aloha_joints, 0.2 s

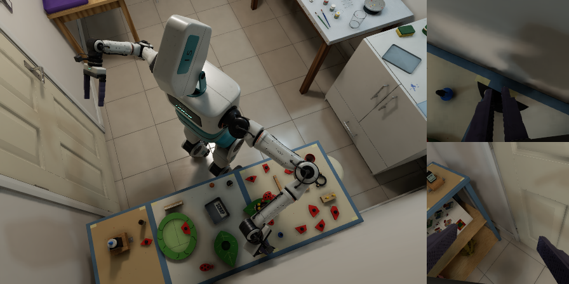R joints -27 54 68 125 -83 89 11, 368 -429 233, 68 34 -65, 12 -93 -36, 128. L joints 60 96 -74 106 63 -84 -71, 323 638 58, -3 46 -89, 100 8 0, 13. Torso joints 382. Base. Camera 458 495 1339, -26 -28 -92, -67 74 -3
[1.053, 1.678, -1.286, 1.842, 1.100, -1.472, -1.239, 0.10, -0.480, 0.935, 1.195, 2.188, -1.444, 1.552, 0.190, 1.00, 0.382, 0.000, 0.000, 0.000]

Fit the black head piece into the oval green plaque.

[1.121, 1.729, -1.280, 1.909, 1.113, -1.476, -1.383, 0.00, -0.480, 0.934, 1.194, 2.188, -1.445, 1.551, 0.188, 1.00, 0.383, 0.000, 0.000, 0.000]
